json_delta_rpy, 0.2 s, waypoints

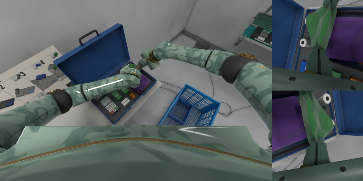R 557 -34 126, 25 51 -83, 58 61 55, 3. L 481 42 127, 63 11 -77, -57 -61 -55, 3. Base. Head 0 63. Camera 96 0 670, 45 0 -89, 0 -100 0

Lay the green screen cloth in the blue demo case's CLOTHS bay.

{"right": {"position": {"x": -7.6, "y": -8.3, "z": -4.8}, "rotation": {"roll": 0.0, "pitch": 0.1, "yaw": 0.0}, "grip": 0.05}, "left": {"position": {"x": -7.4, "y": -8.5, "z": -4.5}, "rotation": {"roll": 0.1, "pitch": 0.0, "yaw": 0.0}, "grip": 0.00}}
